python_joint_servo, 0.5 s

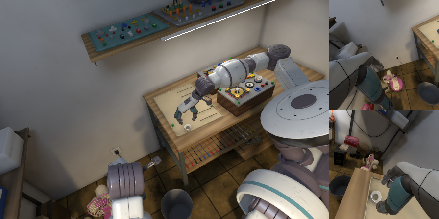R joints 136 48 -97 118 82 -52 23, 686 -42 85, 0 -1 -100, 62 78 -1, 57, tips 21 19 153, 33 96 155, 9 96 154. L joints 38 82 42 129 88 -98 33, 513 456 292, 0 0 -100, -100 0 0, 119, tips 21 14 152, 30 -130 154, 6 -130 154. Torso joints 271. Base. Camera 130 503 944, 59 -42 -69, -69 -71 -16
right.servo_j([2.374, 0.842, -1.701, 2.063, 1.426, -0.911, 0.398])
right.gripper.move(0.057)
right.move_thumb(0.021, 0.019, 0.153)
right.move_index(0.033, 0.096, 0.155)
right.move_middle(0.009, 0.096, 0.154)
left.servo_j([0.656, 1.426, 0.726, 2.250, 1.537, -1.718, 0.584])
left.gripper.move(0.119)
left.move_thumb(0.021, 0.014, 0.152)
left.move_index(0.030, -0.130, 0.154)
left.move_middle(0.006, -0.130, 0.154)
torso.move(0.271)
base.move(0.000, 0.000, 0.000)

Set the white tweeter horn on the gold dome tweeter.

right.servo_j([2.325, 0.833, -1.709, 2.056, 1.390, -0.874, 0.385])
right.move_index(0.033, 0.097, 0.155)
left.servo_j([0.656, 1.425, 0.726, 2.249, 1.537, -1.717, 0.584])
